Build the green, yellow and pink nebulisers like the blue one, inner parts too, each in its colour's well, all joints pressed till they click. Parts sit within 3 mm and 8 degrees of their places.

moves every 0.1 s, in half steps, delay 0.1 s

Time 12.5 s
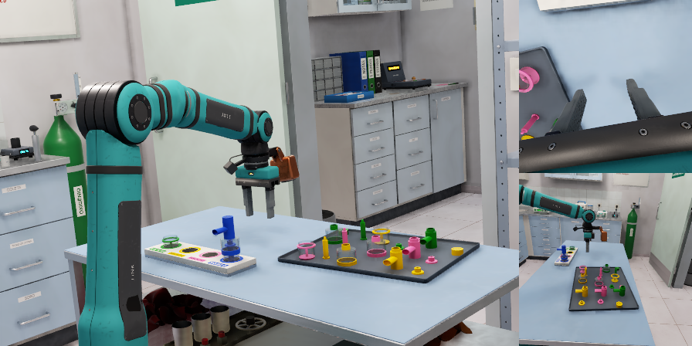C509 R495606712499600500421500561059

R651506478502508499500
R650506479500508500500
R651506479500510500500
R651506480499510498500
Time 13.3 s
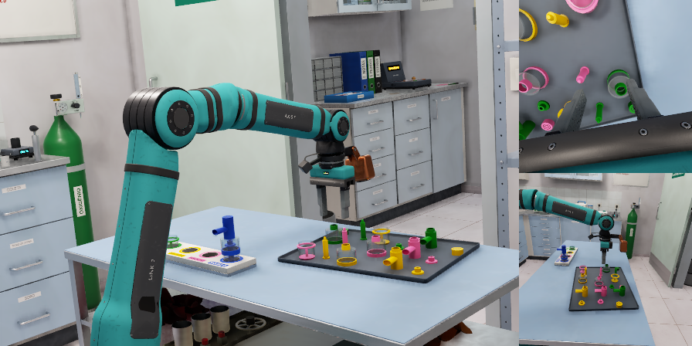C509 R543608706499600500427500568059

R626504481500504497500
R601502486
R571502489500502500500
R541500493
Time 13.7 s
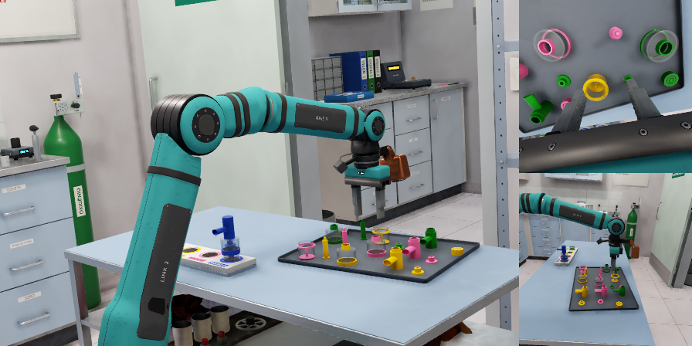C509 R564610703500600500429500570059

hold
hold
hold
hold
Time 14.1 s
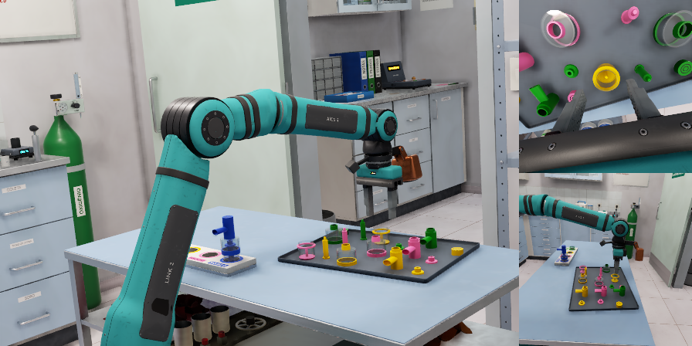C509 R570610702499600500430500571059

hold
hold
R496498501
hold
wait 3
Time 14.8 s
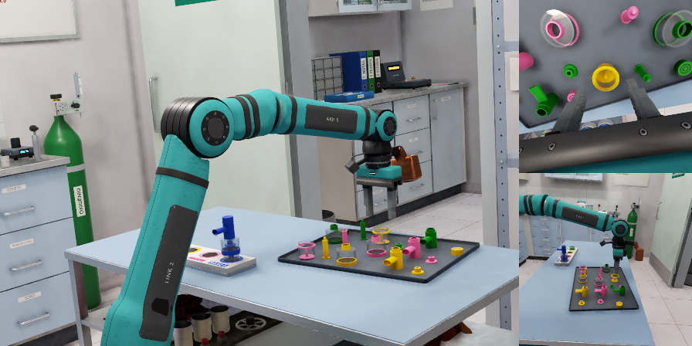C509 R569610703500600500430500571059

R497506500
R496516499
R496530499
R497540500
R499538499
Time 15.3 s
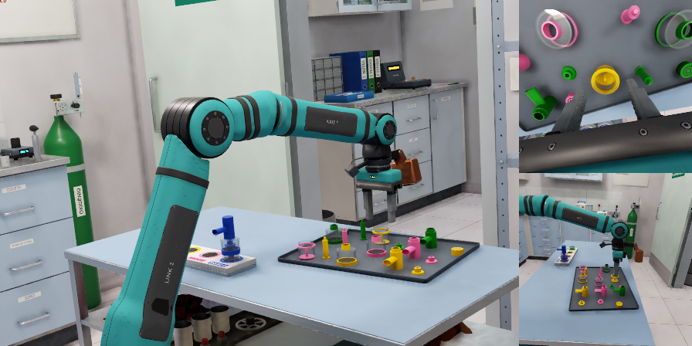C509 R569613703500600500430500571059

R499532499
R499518499
hold
hold
